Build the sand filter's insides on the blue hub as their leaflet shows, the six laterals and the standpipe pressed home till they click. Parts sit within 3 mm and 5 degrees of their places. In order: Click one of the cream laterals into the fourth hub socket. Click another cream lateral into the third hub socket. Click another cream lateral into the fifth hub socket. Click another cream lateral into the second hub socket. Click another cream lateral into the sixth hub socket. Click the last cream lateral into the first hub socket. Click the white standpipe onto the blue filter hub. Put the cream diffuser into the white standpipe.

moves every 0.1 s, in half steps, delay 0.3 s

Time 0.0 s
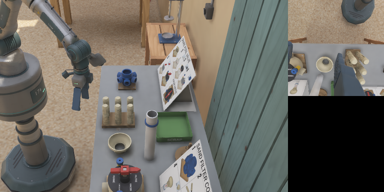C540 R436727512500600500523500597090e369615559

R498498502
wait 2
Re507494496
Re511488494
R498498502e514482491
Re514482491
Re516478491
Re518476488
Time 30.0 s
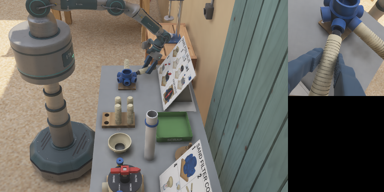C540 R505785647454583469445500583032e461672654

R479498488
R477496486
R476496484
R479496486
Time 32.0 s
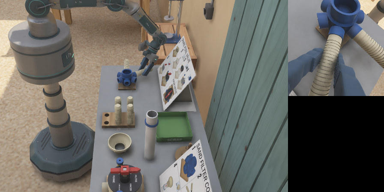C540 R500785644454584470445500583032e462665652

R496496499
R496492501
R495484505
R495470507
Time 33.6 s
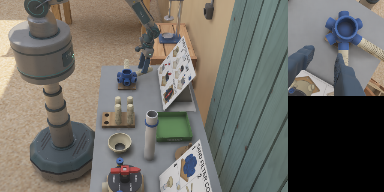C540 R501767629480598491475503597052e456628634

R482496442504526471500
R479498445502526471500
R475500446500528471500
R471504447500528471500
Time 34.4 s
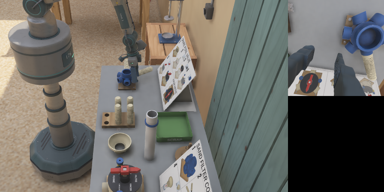C540 R493767606519598497514501599052e448614616

R459510447489530476500
R459508447487530476500
R459508449485530477500
R461506449483530477500
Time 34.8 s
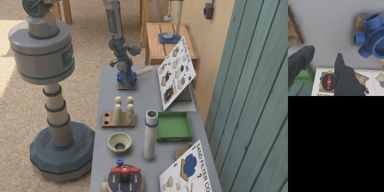C540 R486769596534593486534502594047e447616610

R463506448483530477500
R464506446481528477500
R466506446481528477500
R470504443481528477500
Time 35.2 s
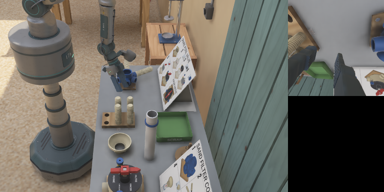C540 R478771585544584469554503584047e450621606

R475502440481530477500
R483500438481528477500
R490500439481526477500
R495500448483520479500
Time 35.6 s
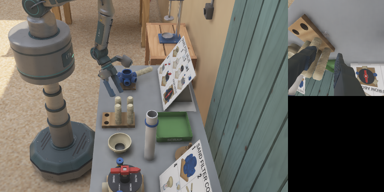C540 R472772574548572450570503572047e453631603

R498498460487516484500
R500496478
hold
R498498500498500498500
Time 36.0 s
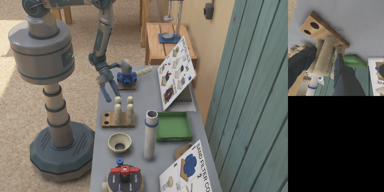C540 R471772563548560436580500560047e454640600

hold
hold
hold
hold
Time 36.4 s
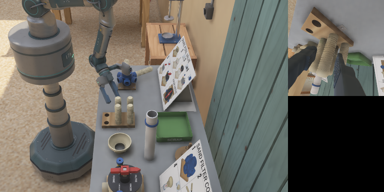C540 R471772562549558434580500559047e455642599

R498498502
R499500504
hold
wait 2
R506506491
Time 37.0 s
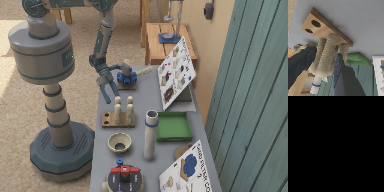C540 R471773562549558434580500559047e455642600

R514516477
R521526465
R523528463
R518524466
R511518473
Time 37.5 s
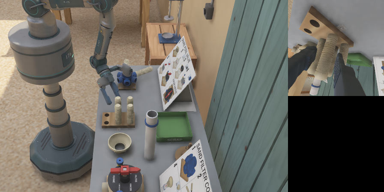C540 R473775559548558434581500559047e454645597

R503508485
hold
R498498502
R498498502500500500460
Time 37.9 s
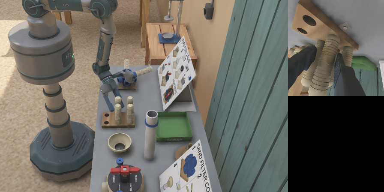C540 R477780552548557434581500559047e453649592

R498498502500500500460
R498496500500500500460
R498496500500500500467
R498494500
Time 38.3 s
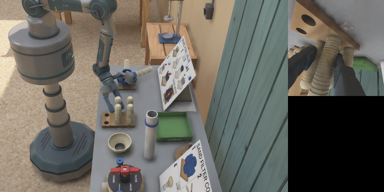C540 R477780552548558434580500559033e453649592

R498478502
R499456504
R495444513495492507500
R489444525489484515500
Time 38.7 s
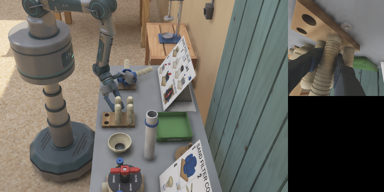C540 R477779552548558434580500559032e453647592

R486452533483478518500
R490462539482474520500
R492472542480472522500
R492476542478472523500
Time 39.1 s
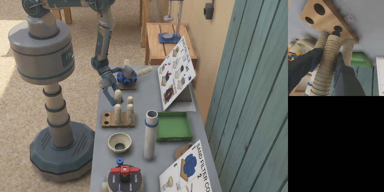C540 R475769556550558435574510566032e452637595

R493478544480472522500
R495478544480472522500
R495480544480472522500
R493482544480472522500
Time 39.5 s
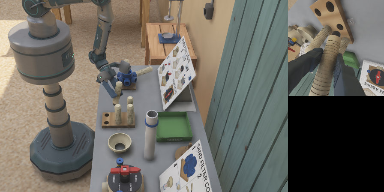C540 R474764565553557437557531576032e453633601

R495482544480472522500
R495484544480472522500
R495486544480472520500
R495488544480472520500
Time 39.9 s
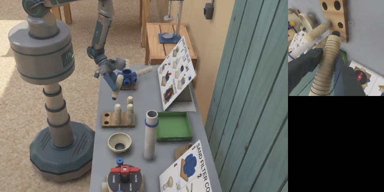C540 R473760573556557440534550580032e454630608

R495490544480472520500
R495490544480472522500
R495492544480472520500
R497492544480472520500
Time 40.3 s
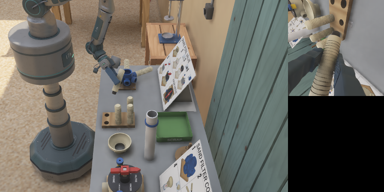C540 R472758582559558444510564576032e455629615

R497494544478472521500
R497494544478472521500
R495496544480472520500
R495496544480472520500
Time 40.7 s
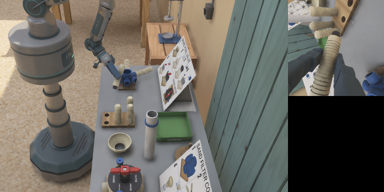C540 R472757591561559447485574565032e456628623

R495496544480472520500
R494498542480472520500
R492498542480472520500
R492498542478472521500
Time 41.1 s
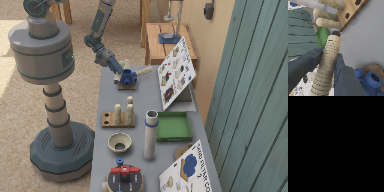C540 R471757600563560450462579548032e456627632

R492498542478472521500
R492500542480472520500
R492500540480470520500
R490500541479470519500
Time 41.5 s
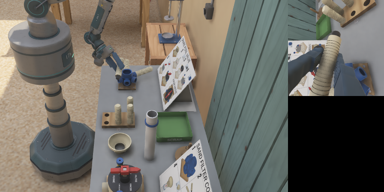C540 R470757609563562453443578526032e455626642

R490500539479470519500
R490502539479472519500
R490502539480472520500
R487502537480472520500
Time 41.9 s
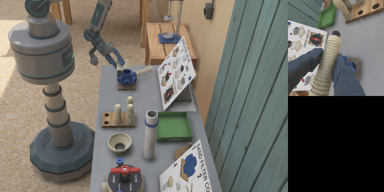C540 R469757617564564457429571502032e454625650

R485504536480470520500
R485506536479470519500
R482508534479470519500
R482508532479470519500
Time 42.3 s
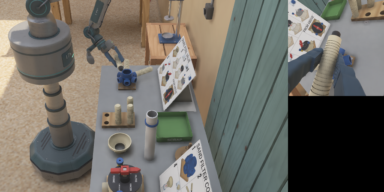C540 R467758625562567460422558477032e452624658

R480510531480470520500
R477510527480470520500
R475512526480470520500
R472516524482472520500
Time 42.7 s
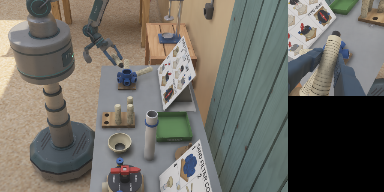C540 R464761632561570463423542453032e450625665

R469520521482472520500
R467524517482470522500
R463530510482470522500
R460536506482470522500
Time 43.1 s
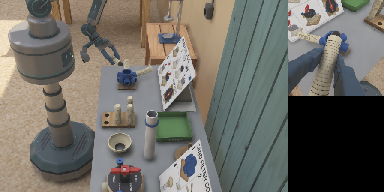C540 R459764637558574466430524433032e448626672

R462544502482472522500
R463548497484474522500
R468546494486478519500
R474536493491484516500
